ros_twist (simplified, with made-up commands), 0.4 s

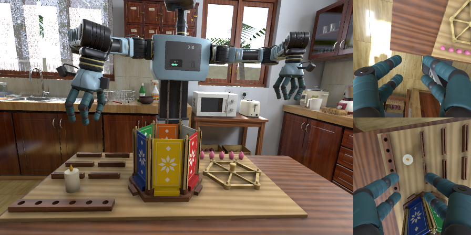R 518 -394 237, -5 -18 -98, -95 30 0, 40, tips 19 -28 131, 19 28 131, -19 28 131, -19 -28 131. L 445 372 304, 0 0 -100, 0 -100 0, 32, tips 19 24 131, 19 -24 131, -19 -24 131, -19 24 131. Base. Camera 1060 -259 347, -95 24 -20, 23 97 4

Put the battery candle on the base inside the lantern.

right_twist: {linear: {x: 0.004, y: -0.059, z: -0.183}, angular: {x: -0.01, y: 0.02, z: 0.15}}
right_gripper: {position: 0.041}
right_thumb: {thumb_x: 0.000, thumb_y: 0.000, thumb_z: 0.000}
right_index: {index_x: 0.000, index_y: 0.000, index_z: 0.000}
right_middle: {middle_x: 0.000, middle_y: 0.000, middle_z: 0.000}
right_ring: {ring_x: 0.000, ring_y: 0.000, ring_z: 0.000}
left_twist: {linear: {x: 0.000, y: -0.001, z: 0.000}, angular: {x: 0.00, y: 0.00, z: 0.00}}
left_gripper: {position: 0.032}
left_thumb: {thumb_x: 0.000, thumb_y: 0.000, thumb_z: 0.000}
left_index: {index_x: 0.000, index_y: 0.000, index_z: 0.000}
left_middle: {middle_x: 0.000, middle_y: 0.000, middle_z: 0.000}
left_ring: {ring_x: 0.000, ring_y: 0.000, ring_z: 0.000}
cmd_vel: {linear: {x: 0.000, y: 0.000}, angular: {z: 0.000}}
